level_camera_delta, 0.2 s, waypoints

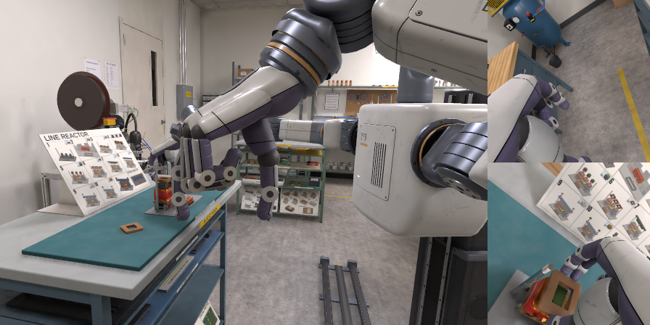R -270 232 1004, 0 100 1, -98 -1 21, 51, tips 15 11 125, 24 76 126, 6 77 126, -10 41 60, -22 40 54. L -18 99 294, 0 100 0, 100 0 6, 45, tips 15 -6 124, 15 -88 126, 7 -44 74, -10 -40 66, -21 -39 60. Base. Camera 1223, 0 18 98, 100 -2 0

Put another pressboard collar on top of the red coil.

R499500500500500500485t501506500i500498499m500497500r500500501l500500500 L500500500t500500500i500499500m500500500r500500500l500500500 B500500500
